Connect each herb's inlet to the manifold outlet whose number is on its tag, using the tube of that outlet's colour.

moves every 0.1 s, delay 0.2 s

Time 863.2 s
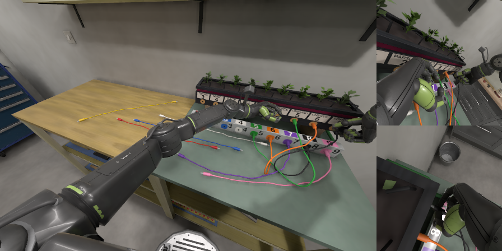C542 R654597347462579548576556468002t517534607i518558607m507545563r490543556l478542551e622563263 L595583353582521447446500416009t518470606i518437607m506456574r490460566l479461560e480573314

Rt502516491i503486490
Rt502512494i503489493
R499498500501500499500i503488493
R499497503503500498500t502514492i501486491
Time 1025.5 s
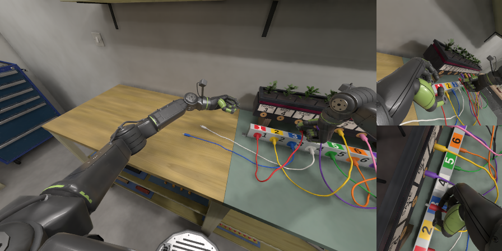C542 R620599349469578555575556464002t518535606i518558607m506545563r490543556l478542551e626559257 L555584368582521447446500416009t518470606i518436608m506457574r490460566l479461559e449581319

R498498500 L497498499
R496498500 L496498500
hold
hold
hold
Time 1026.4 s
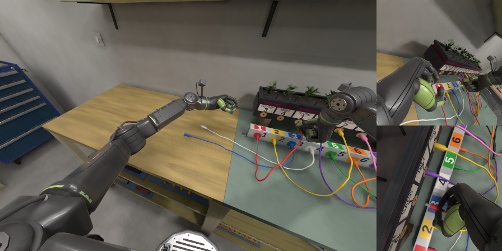C542 R620598350469578555575556464002t518535606i518558607m506545563r490543556l478542551e625559257 L554584368582521447446500416009t518470606i518436608m506457574r490460566l479461559e448581320

R504497512499501500500
R503498509499502500500
R502498506
R501498504
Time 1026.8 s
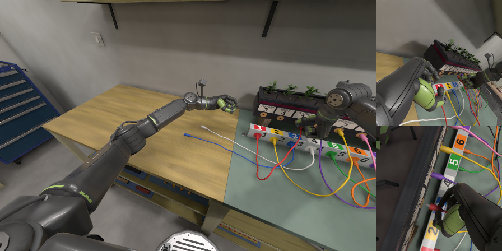C542 R622598354469578554574556462002t518535606i518558607m506545563r490543556l478542551e623559262 L555584368582521447446500416009t518470606i518436608m506457574r490460566l479461559e448581319

R502498504
R501498504
hold
Ri501493497
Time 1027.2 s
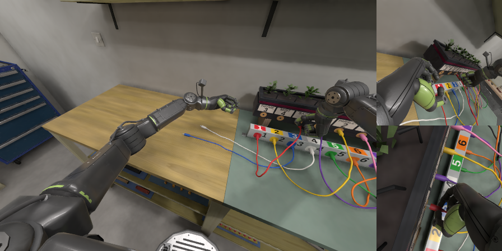C542 R623598356470578554574556461002t517535606i518558607m506545563r490543556l478542551e622559264 L555584368582521447446500416009t518470606i518436608m506457574r490460566l479461559e448581320

Rt501507497i502492496
Rt501508496i502491495
Rt501509496i502490495
Rt501510496i501490494
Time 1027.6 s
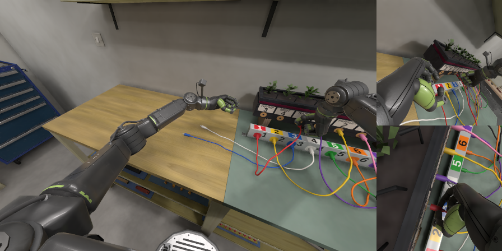C542 R623598357470578555574556461002t517535606i519558607m506545563r490543556l478542551e622559264 L555584369582521447446500416009t518470606i518436608m506457574r490460566l479461559e448581320

Rt502514493i502486491
Rt504522487i505479485m500500501r500499501l500500501
R499498501501500500500t505525484i506477482
R499498504t504525483i504476481
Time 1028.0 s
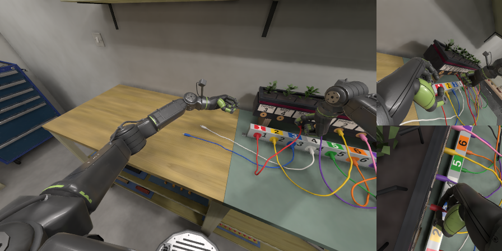C542 R623598357470578555574556461001t517535606i520558608m506545563r490543556l478542551e622559264 L555584368582521447446500416009t518470606i518436608m506457574r490460566l479461559e448581320

R500498505502500499500m500500499r500501499l501500499
R501498507i506476481
R501497507502500499500
R501497509
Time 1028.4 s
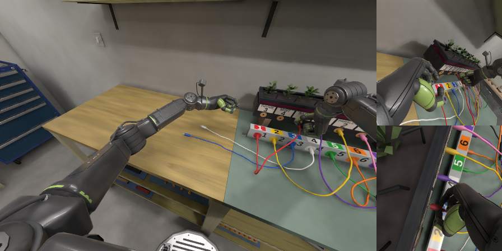C542 R623598358470577556574556462000t516536606i518558608m506545563r490543556l478541551e621559265 L555584369582521447446500416009t518470606i518436608m506457574r490460566l479461559e449581320

R501497510502499499500
R501496512503499499500
R500496510
hold
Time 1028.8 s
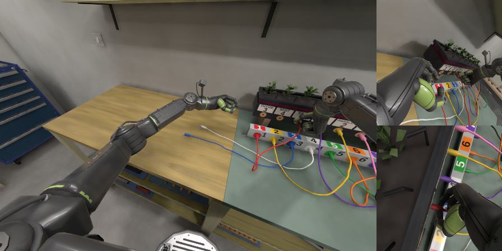C542 R624598360471577557575556463000t515537605i518559608m506545563r490543556l478542551e621560267 L555584369582521447446500416009t518470606i518436608m506457574r490460566l479461559e449581320

R500496509
hold
hold
R499497503t506520487i505477485
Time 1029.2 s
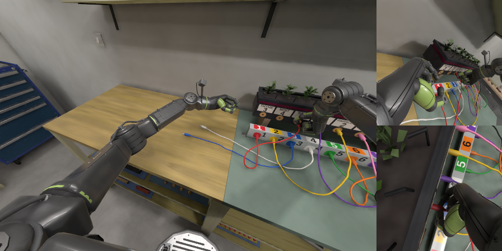C542 R624598361471577557574556463000t514537605i518559608m506545563r490543556l478542551e620560268 L555583369582521447446500416009t518470606i518436608m506457574r490460566l479461559e449581321

R498497498t503509495i502489495
R497497497t500499500i500501500
Rt499497500i499503500
Rt499495501i499505500
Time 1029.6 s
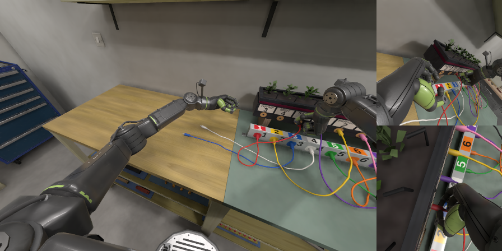C542 R624598359471576558575556464001t515537605i518560608m506545563r490543556l478542551e621560264 L555584369582521447446500416009t518470606i518436608m506457574r490460566l479461559e448581320

R497498499
Rt500497500
R499498497t500499499
R502491492
